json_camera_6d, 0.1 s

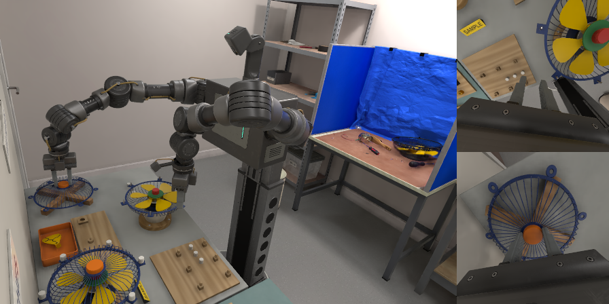R -662 121 1214, -11 90 42, 91 -8 42, 38. L -157 165 1005, -11 90 42, 3 -42 91, 28. Base. Camera 768, 11 -90 -42
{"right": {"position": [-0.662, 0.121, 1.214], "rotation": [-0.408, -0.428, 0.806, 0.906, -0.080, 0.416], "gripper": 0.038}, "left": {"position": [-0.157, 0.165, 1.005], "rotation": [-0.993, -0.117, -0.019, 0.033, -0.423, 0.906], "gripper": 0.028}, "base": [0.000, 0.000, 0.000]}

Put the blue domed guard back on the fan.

{"right": {"position": [-0.662, 0.121, 1.215], "rotation": [-0.408, -0.429, 0.806, 0.906, -0.079, 0.416], "gripper": 0.028}, "left": {"position": [-0.134, 0.183, 0.986], "rotation": [-0.914, 0.075, -0.399, -0.391, -0.425, 0.817], "gripper": 0.028}, "base": [0.000, 0.000, 0.000]}
